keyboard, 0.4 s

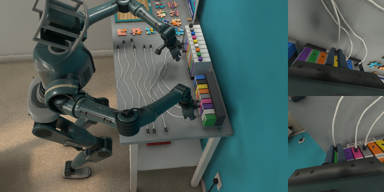R 270 1290 804, 35 94 0, -1 0 100, 11. L 221 1286 1177, 33 94 9, -27 0 96, 11. Base. Camera 1348, 3 81 58, 100 -3 0

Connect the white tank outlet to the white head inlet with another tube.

R> d15 f4 w2 q5 x10 L> d24 f7 w1 e7 x11
